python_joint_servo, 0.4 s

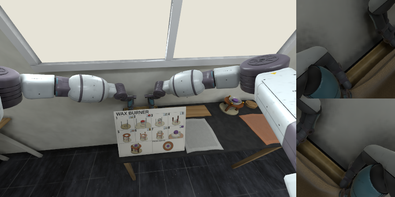R joints 107 34 -119 94 65 -45 64, 737 -88 62, -21 0 -98, 96 20 -21, 2, tips 22 49 152, 29 71 154, 6 71 153. L joints 107 34 -119 94 65 -46 65, 733 91 63, -21 1 -98, -96 19 21, 0, tips 22 -51 152, 30 -72 154, 6 -70 153. Torso joints 529. Base. Head -5 42. Camera 161 -7 691, 74 -6 -67, -9 -100 0
right.servo_j([1.868, 0.585, -2.082, 1.634, 1.141, -0.792, 1.114])
right.gripper.move(0.002)
right.move_thumb(0.022, 0.049, 0.152)
right.move_index(0.029, 0.071, 0.154)
right.move_middle(0.006, 0.071, 0.153)
left.servo_j([1.871, 0.589, -2.084, 1.647, 1.128, -0.806, 1.132])
left.gripper.move(0.000)
left.move_thumb(0.022, -0.051, 0.152)
left.move_index(0.030, -0.072, 0.154)
left.move_middle(0.006, -0.070, 0.153)
torso.move(0.529)
base.move(0.000, 0.000, 0.000)
head.move(-0.087, 0.733)

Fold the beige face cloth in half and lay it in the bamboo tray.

right.servo_j([1.859, 0.582, -2.081, 1.626, 1.117, -0.785, 1.125])
right.gripper.move(0.000)
right.move_thumb(0.025, 0.069, 0.144)
right.move_index(0.029, 0.055, 0.148)
right.move_middle(0.006, 0.066, 0.151)
left.servo_j([1.862, 0.585, -2.082, 1.635, 1.116, -0.799, 1.135])
left.move_thumb(0.025, -0.071, 0.144)
left.move_index(0.029, -0.056, 0.148)
left.move_middle(0.006, -0.065, 0.151)
